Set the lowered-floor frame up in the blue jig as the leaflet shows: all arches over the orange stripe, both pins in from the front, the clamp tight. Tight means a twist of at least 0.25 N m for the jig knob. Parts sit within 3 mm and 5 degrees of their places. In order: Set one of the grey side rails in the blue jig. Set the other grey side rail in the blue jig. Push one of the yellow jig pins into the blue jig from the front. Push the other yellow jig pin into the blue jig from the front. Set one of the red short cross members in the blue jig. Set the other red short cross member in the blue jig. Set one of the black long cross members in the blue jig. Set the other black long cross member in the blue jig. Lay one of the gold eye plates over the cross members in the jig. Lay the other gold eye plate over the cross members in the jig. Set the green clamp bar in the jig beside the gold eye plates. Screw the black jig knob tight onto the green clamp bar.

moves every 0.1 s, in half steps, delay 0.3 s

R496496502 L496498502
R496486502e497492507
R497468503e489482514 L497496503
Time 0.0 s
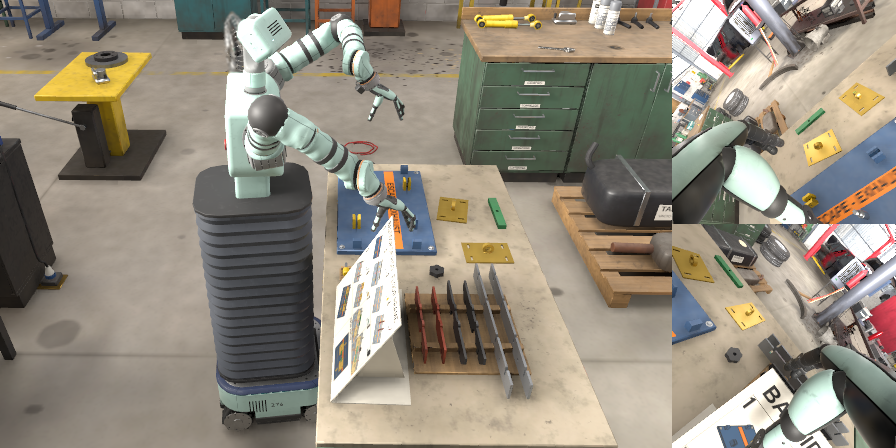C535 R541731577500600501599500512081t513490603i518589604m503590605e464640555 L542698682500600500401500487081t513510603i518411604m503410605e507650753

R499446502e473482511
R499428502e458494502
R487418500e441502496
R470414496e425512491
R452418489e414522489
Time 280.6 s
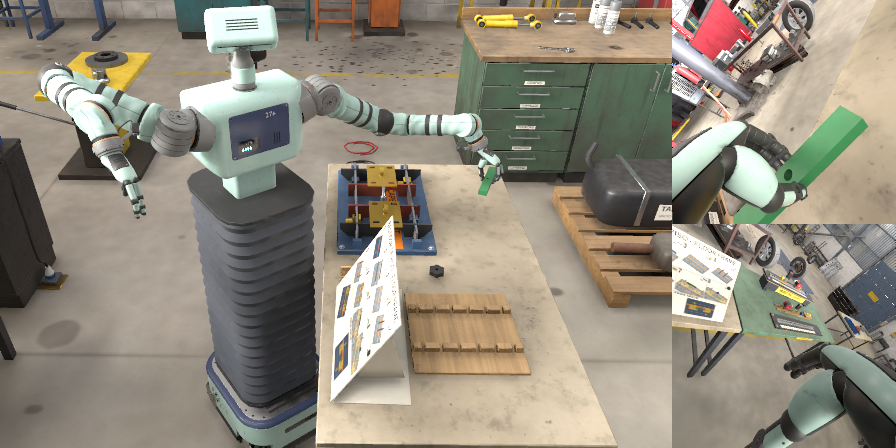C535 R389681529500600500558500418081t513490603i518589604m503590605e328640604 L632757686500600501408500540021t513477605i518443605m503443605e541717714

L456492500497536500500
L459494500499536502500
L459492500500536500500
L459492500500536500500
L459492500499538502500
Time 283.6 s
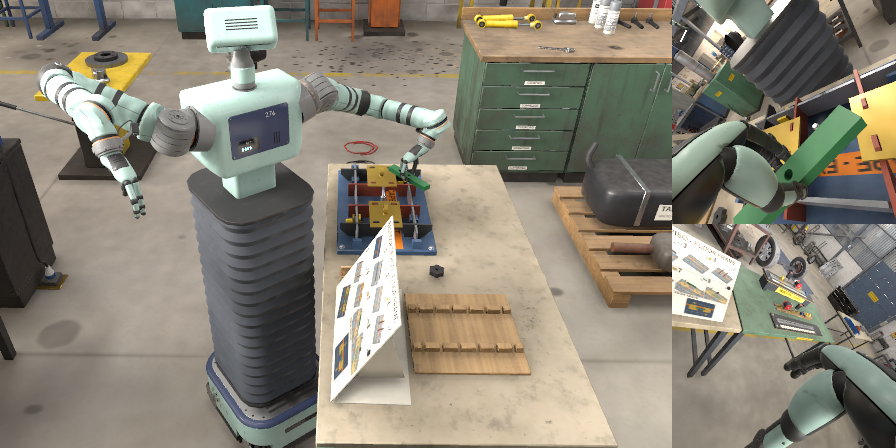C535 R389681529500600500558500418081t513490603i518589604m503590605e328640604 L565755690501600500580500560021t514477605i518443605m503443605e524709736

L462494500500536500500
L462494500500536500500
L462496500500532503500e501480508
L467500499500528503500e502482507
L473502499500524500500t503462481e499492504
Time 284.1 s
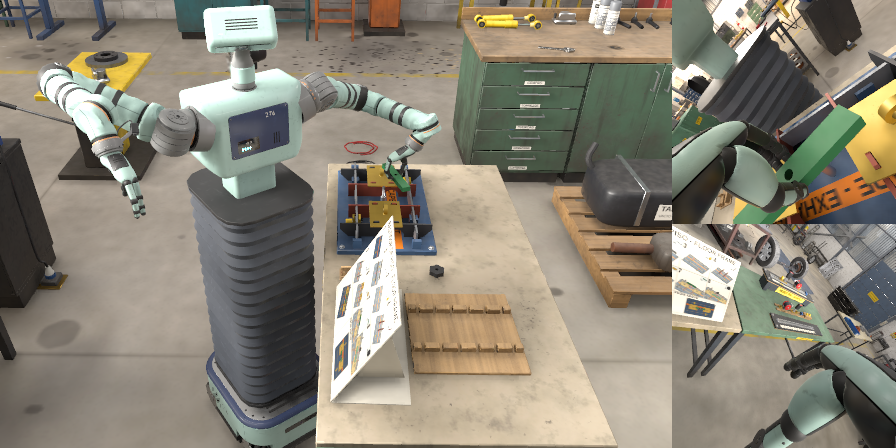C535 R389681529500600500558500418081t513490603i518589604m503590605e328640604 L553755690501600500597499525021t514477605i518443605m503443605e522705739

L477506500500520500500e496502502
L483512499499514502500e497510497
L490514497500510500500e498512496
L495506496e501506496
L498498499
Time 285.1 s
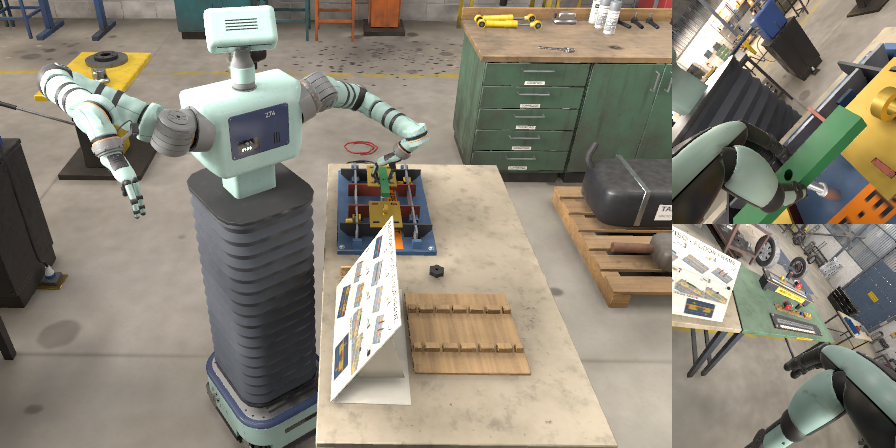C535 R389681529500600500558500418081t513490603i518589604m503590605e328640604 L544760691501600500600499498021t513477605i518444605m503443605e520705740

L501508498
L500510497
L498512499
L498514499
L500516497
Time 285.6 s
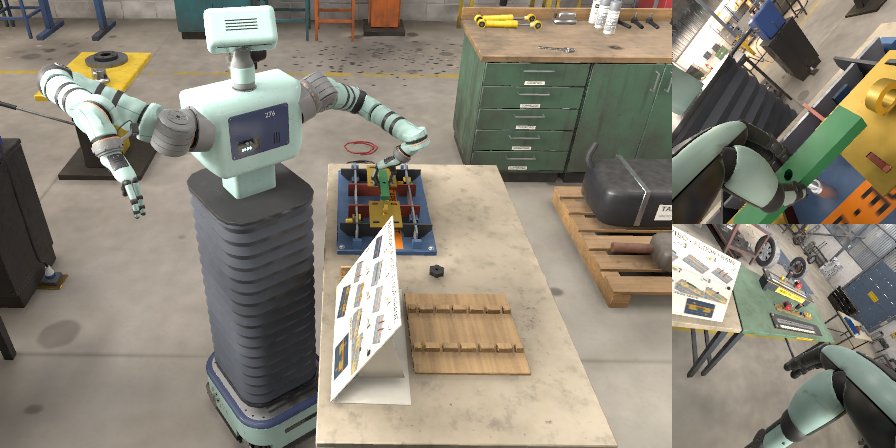C535 R389681529500600500558500418081t513490603i518589604m503590605e328640604 L545764691500600500600500497021t513477605i518444605m503443605e520708739

L500512497
L500508497
hold
L498496499
hold
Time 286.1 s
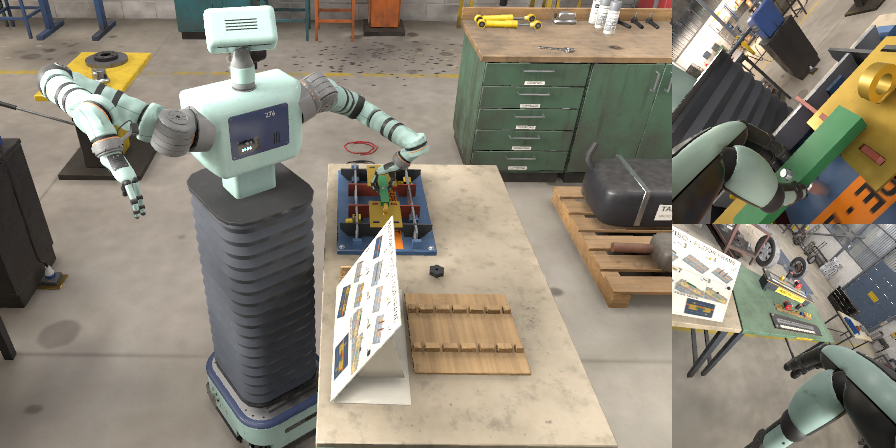C535 R389681529500600500558500418081t513490603i518589604m503590605e328640604 L545769691500600500600500497021t513477605i518444605m503443605e519712737

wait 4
L500496497
hold
hold
L501498498t502470487i499521492m501511495
Lt501489497i499507498m500504499
Lt500501500i500499500m500499500
Lt500501500i500499500
Lt500501500i500498500m500498500
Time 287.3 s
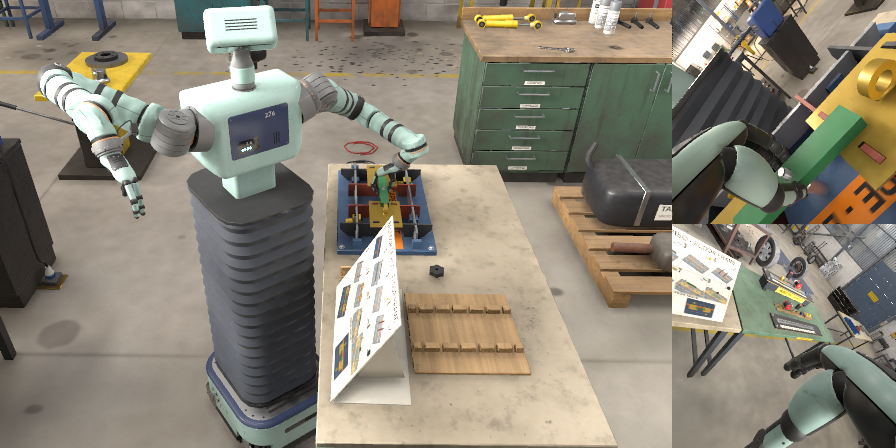C535 R389681529500600500558500418081t513490603i518589604m503590605e328640604 L545770691501600500600499497022t513478605i518443605m503443605e518713737

Lt500501500i500498500m500498500
Lt500506500i500495500m500495500
Lt500511500i500490500m500490500
Lt500508500i500493500m500493500
Lt500504500i500497500m500497500
hold
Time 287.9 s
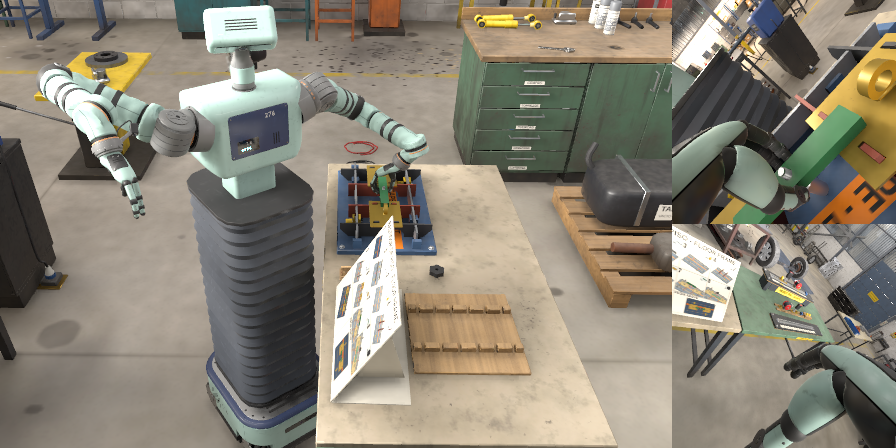C535 R389681529500600500558500418081t513490603i518589604m503590605e328640604 L545770691501600500600499497030t513481605i518439606m503439606e518713737

Lt500499500
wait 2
L500478497t500505500i500495500m500495500
L504458495t499509500i500492500m500492500
L519448482500496500500e529468503
L537446463500490500500
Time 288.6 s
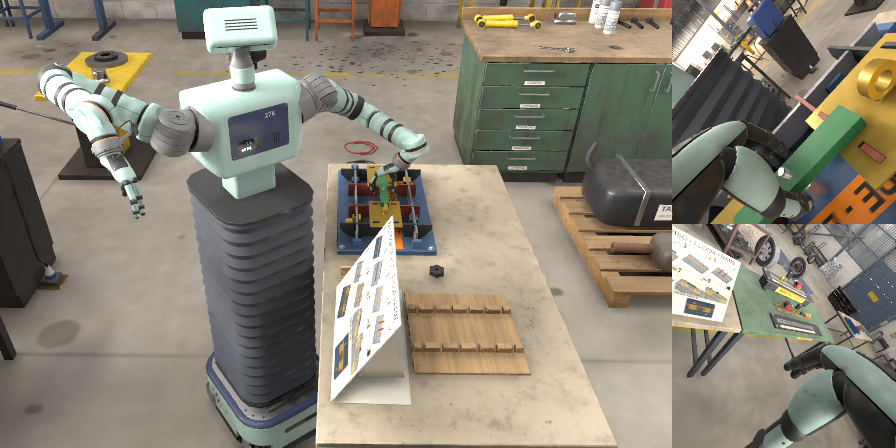C535 R389681529500600500558500418081t513490603i518589604m503590605e328640604 L545770691501600500600499497043t513488605i518433606m503433606e518713737

L555456444500484500500
L570468433499480502500
L575478429499480502500e567500446
L576484428500480500500
L576484428498480499500
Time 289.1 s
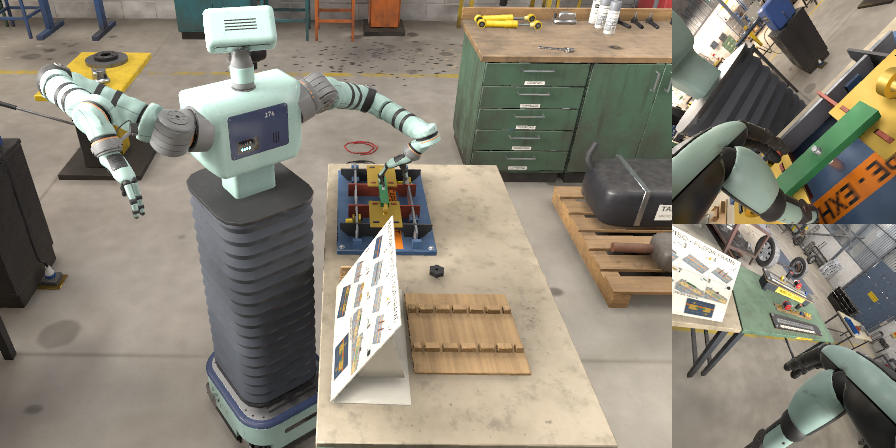C535 R389681529500600500558500418081t513490603i518589604m503590605e328640604 L554757681501600500600499506059t512497605i518425606m503425606e529705735

L573484428498478499500
L569486424500478497500e545514428
L566490422500478497500e540516425
L556494414498476499500e534516422
L545496406498472499500
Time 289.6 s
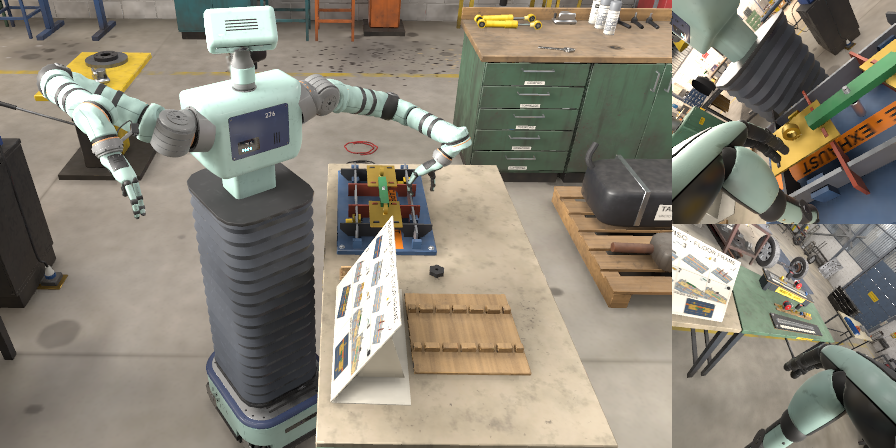C535 R389681529500600500558500418081t513490603i518589604m503590605e328640604 L575753662500600500597500526059t512497605i518425606m503425606e547704718

L529500400500470497500
L515504399500470497500
L498508398500470497500
L482512398498470499500
L475516400497472497500
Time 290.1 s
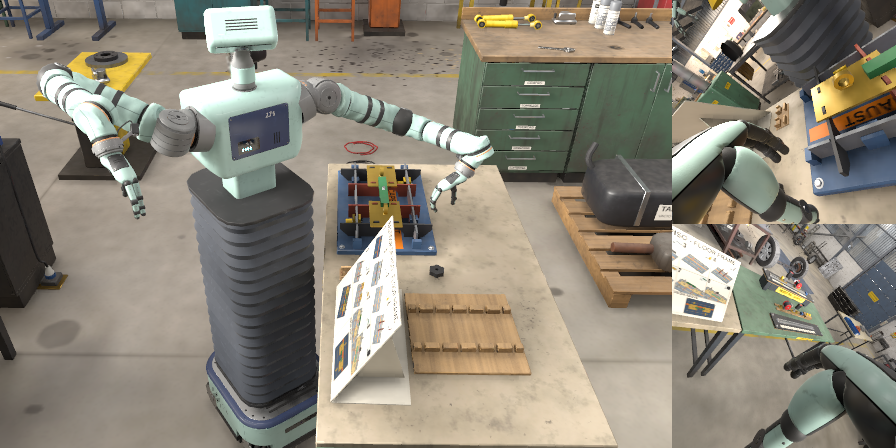C535 R389681529500600500558500418081t513490603i518589604m503590605e328640604 L587753637500600501587500549059t512497605i518425606m503425606e556708696

L472520401497472497500
L473532406498472499500
L476544419498476499500e476542447
L483558451498486499500
L491568482
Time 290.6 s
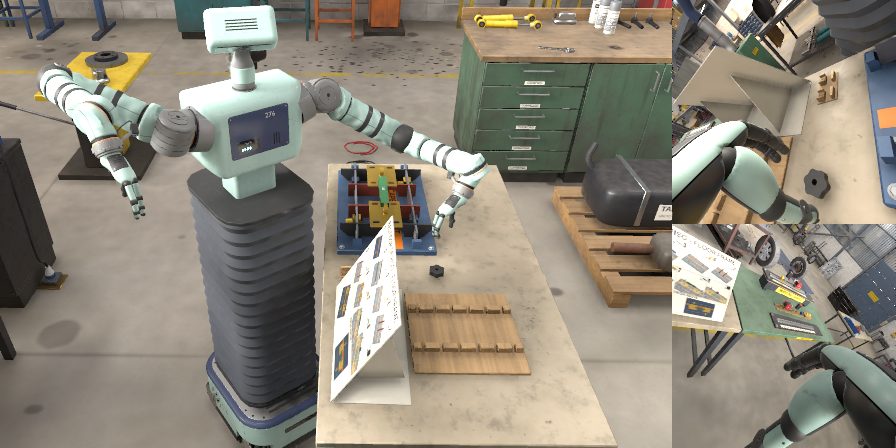C535 R389681529500600500558500418081t513490603i518589604m503590605e328640604 L583758609500600500570500571059t512497605i518425606m503425606e556716680

L496560499
L497544503
L497522503
hold
hold
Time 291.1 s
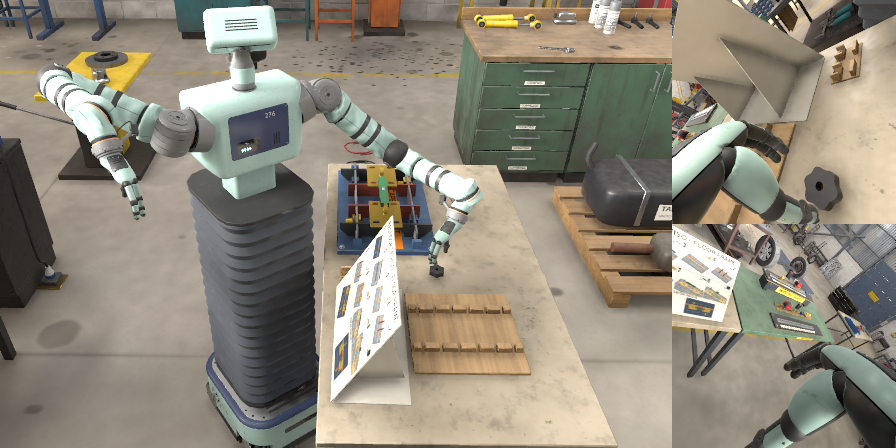C535 R389681529500600500558500418081t513490603i518589604m503590605e328640604 L580774600500600500564500577059t512497605i518425606m503425606e550724671

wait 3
L500496503
hold
hold
L499498502
hold
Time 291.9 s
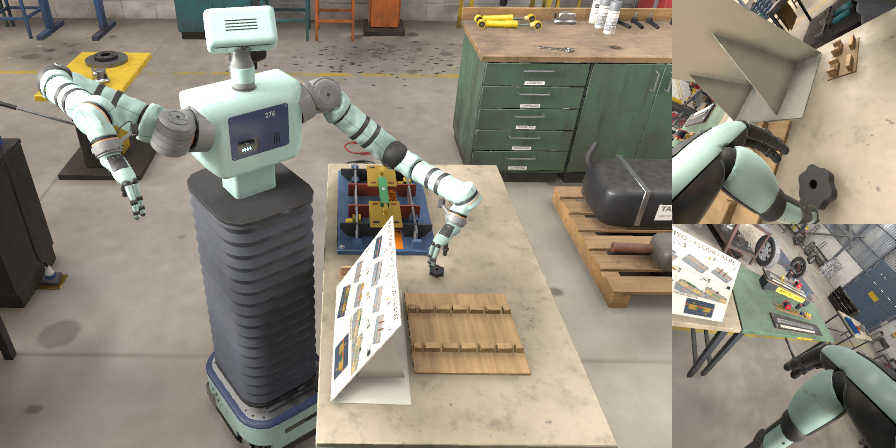C535 R389681529500600500558500418081t513490603i518589604m503590605e328640604 L580775600500600500564500577059t512497605i518425606m503425606e549725670

L499500502
L499512502
L497524503
L497532503
L497538503
L499532502
L499522502
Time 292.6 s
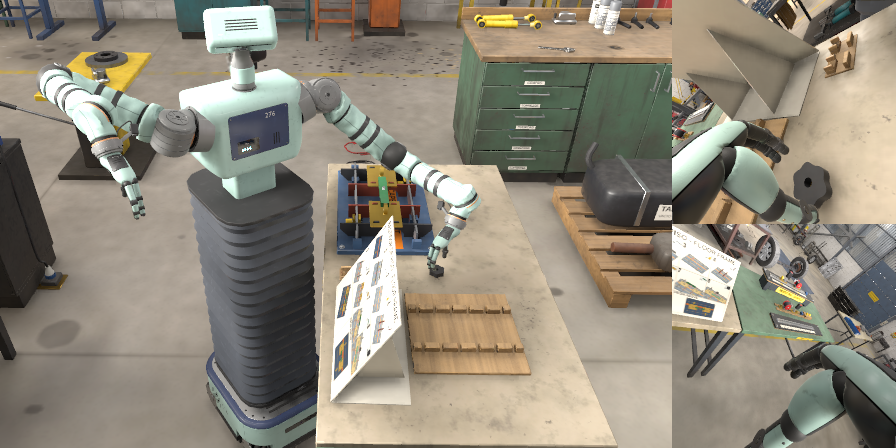C535 R389681529500600500558500418081t513490603i518589604m503590605e328640604 L580779601500600500564500577059t512497605i518425606m503425606e549726670

L499510502
hold
hold
Li500501500m500503500
Lt501497500i500503500m500505500
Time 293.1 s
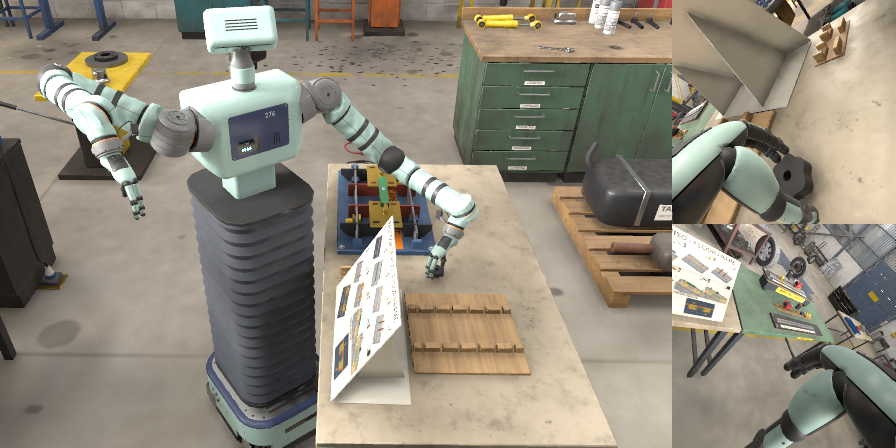C535 R389681529500600500558500418081t513490603i518589604m503590605e328640604 L580787601500600500564500577059t512497605i518425606m503425606e547728667

hold
Li500503500m500505500
Lt500497500i500503500m500505500
Lt500497500i500503500m500506500
Li500504500m500506500
Lt500497500i500504500m500506500
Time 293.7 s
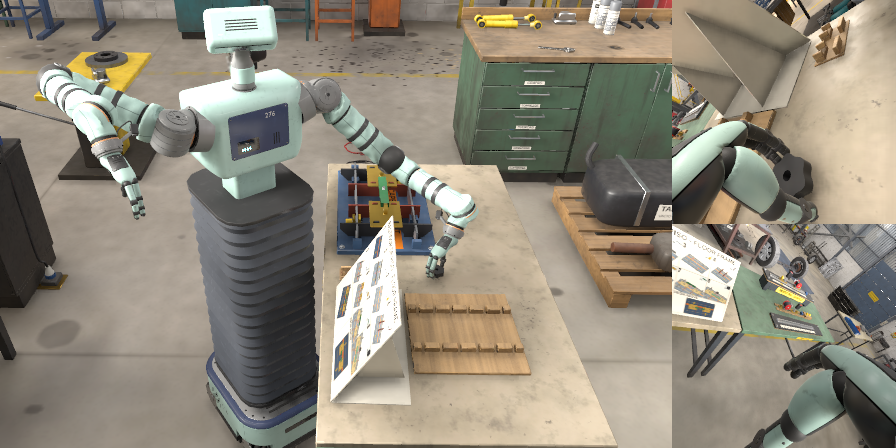C535 R389681529500600500558500418081t513490603i518589604m503590605e328640604 L580787601500600500564500577053t513495605i518428606m503430606e547728667

Lt500497500i500504500m500506500
Lt500501500i500505500m500501500
Li500506499m500500499
Li500506499
Li500506500
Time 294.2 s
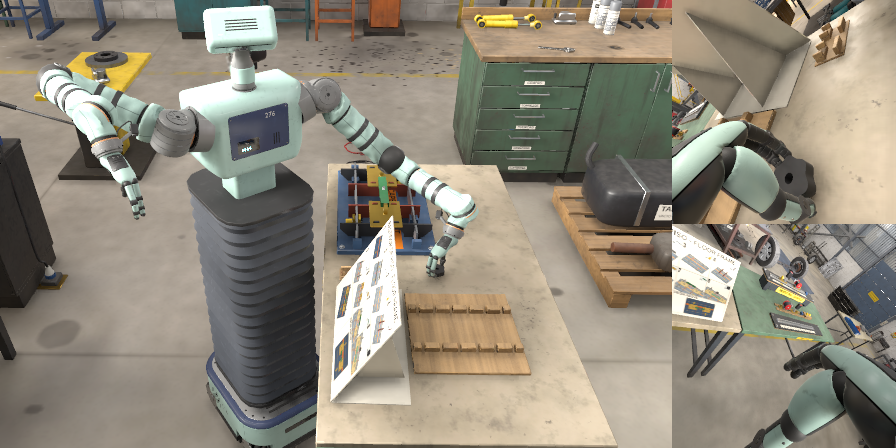C535 R389681529500600500558500418081t513490603i518589604m503590605e328640604 L580787601500600500564500577044t513492605i518434606m503438606e547728667

Lt500496500i500501500m500502500
Lt500489499i499504499m500504499
Lt501482498i499508498m500506499
Li499509498
Li500510498m501507498
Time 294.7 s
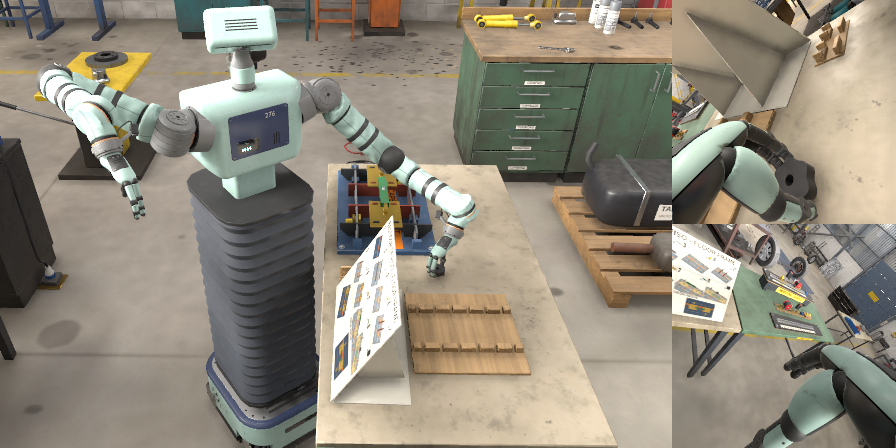C535 R389681529500600500558500418081t513490603i518589604m503590605e328640604 L580787601500600500564500577042t513493605i518439606m503438605e547728667

Lt500488499i500509499m501506499
hold
hold
L500486500i499508498
L500474500
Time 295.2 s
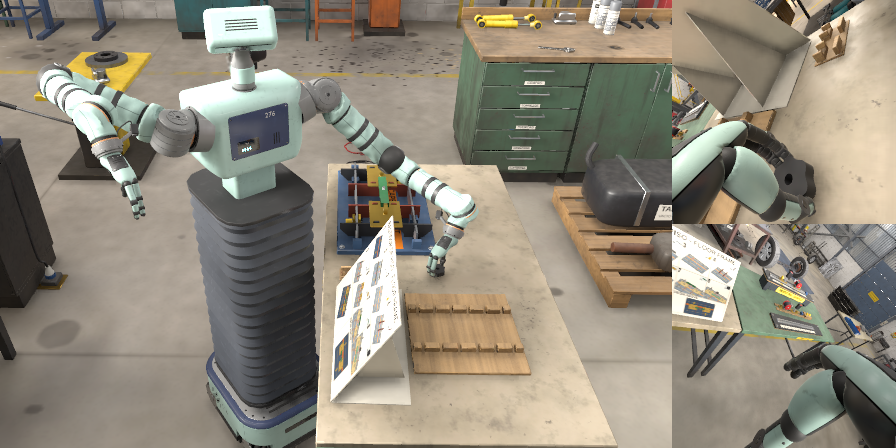C535 R389681529500600500558500418081t513490603i518589604m503590605e328640604 L580787601500600500564500577039t513491605i518439605m503439605e547728667

L500462503
L499452502
L499442502
L500432500t501485498i500509498m500506498
L500420503t501484498i500510498m500507498
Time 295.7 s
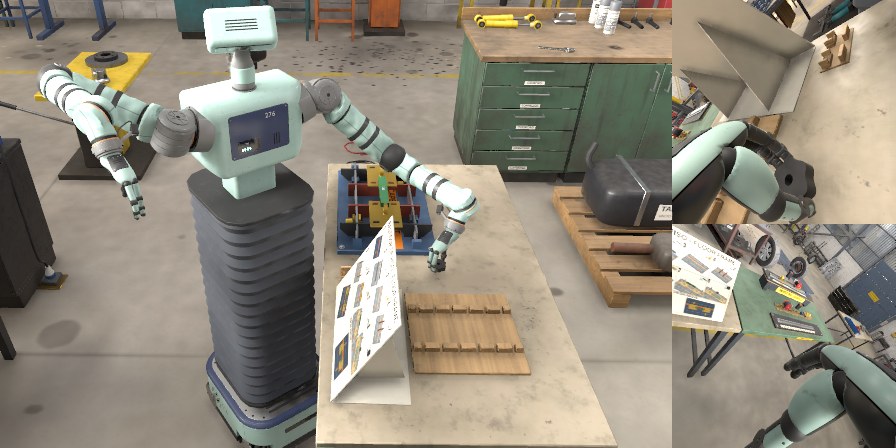C535 R389681529500600500558500418081t513490603i518589604m503590605e328640604 L580780601501600500564500577040t513492605i518440605m504439606e548727669

L498416509t501482498i500511498
L485426537500498503500
L473440568500496503500
L465462588499496502500e488492598
L462480595499496502500e475496601
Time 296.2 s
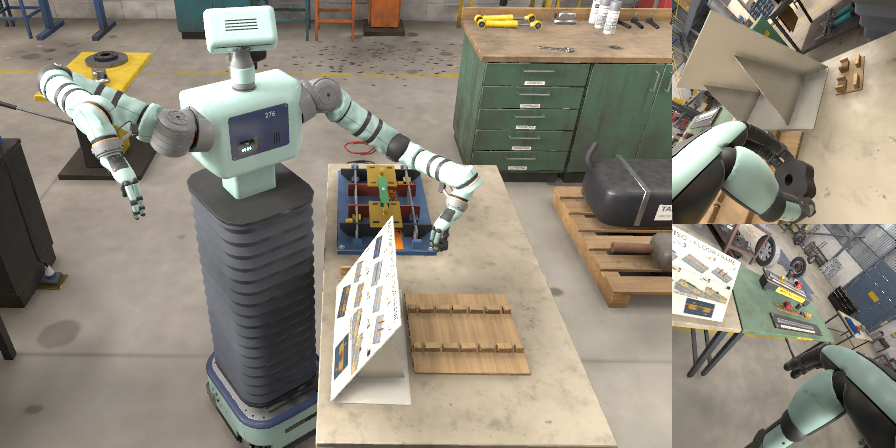C535 R389681529500600500558500418081t513490603i518589604m503590605e328640604 L579761603501600500563499577039t513491605i518440606m503439605e553721675

L461490599500496503500e467492602
L461496599502496501500e459490598
L461498597502496501500e452488595
L462500598500496503500e446486590
L462500598500496503500e439484585
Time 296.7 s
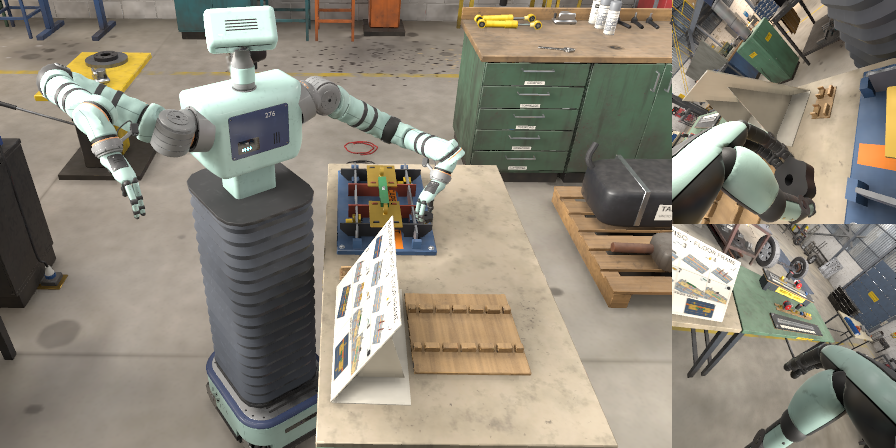C535 R389681529500600500558500418081t513490603i518589604m503590605e328640604 L569753627501600499560500580039t513491605i519440606m503439605e548718702

L462498598503496503500e433484580
L462498598503496503500
L462500598502496501500
L462500598502494501500t502482498i499511497m500507498
L461500597
